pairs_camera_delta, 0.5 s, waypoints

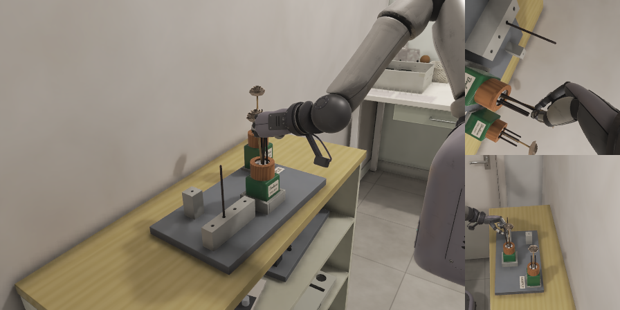R 72 -47 859, -4 9 99, -100 -1 -4, 0, tips 13 31 105, 14 46 105, 5 37 60, -8 34 54. Base. Camera 548, -5 -90 -43

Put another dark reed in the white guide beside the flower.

position x=-1 y=+45 z=+27 rotation rx=-2.4 ry=+0.8 rz=-1.4 thumb thumb_x=+1 thumb_y=+3 thumb_z=-1 index index_x=+1 index_y=-3 index_z=+0 middle middle_x=+0 middle_y=+0 middle_z=+0 ring ring_x=+0 ring_y=+0 ring_z=+0 | base forward=+0 left=+0 turn_left=+0.0
